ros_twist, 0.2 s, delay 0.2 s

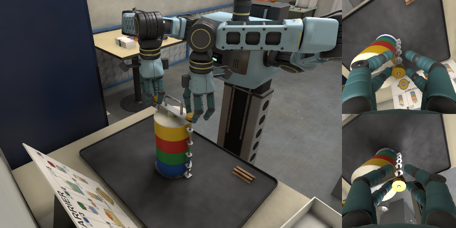R 476 -15 257, 0 1 -100, -44 -90 0, 18, tips 19 -18 131, 19 16 131, -19 20 132, -19 -20 131. L 442 146 256, 0 0 -100, 44 90 0, 18, tips 19 18 130, 19 -16 130, -19 -20 132, -19 20 131. Base. Camera 891 513 629, -57 -61 -55, -73 69 0

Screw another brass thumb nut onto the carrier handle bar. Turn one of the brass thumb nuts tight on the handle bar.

right_twist: {linear: {x: -0.028, y: -0.027, z: 0.000}, angular: {x: 0.00, y: 0.00, z: -2.05}}
right_gripper: {position: 0.020}
right_thumb: {thumb_x: 0.000, thumb_y: 0.000, thumb_z: 0.000}
right_index: {index_x: 0.000, index_y: 0.000, index_z: 0.000}
right_middle: {middle_x: 0.000, middle_y: 0.000, middle_z: 0.000}
right_ring: {ring_x: 0.000, ring_y: 0.000, ring_z: 0.000}
left_twist: {linear: {x: 0.027, y: 0.029, z: 0.000}, angular: {x: 0.00, y: 0.00, z: -2.05}}
left_gripper: {position: 0.020}
left_thumb: {thumb_x: 0.000, thumb_y: 0.000, thumb_z: 0.000}
left_index: {index_x: 0.000, index_y: 0.000, index_z: 0.000}
left_middle: {middle_x: 0.000, middle_y: 0.006, middle_z: 0.001}
left_ring: {ring_x: 0.000, ring_y: -0.007, ring_z: 0.002}
cmd_vel: {linear: {x: 0.000, y: 0.000}, angular: {z: 0.00}}
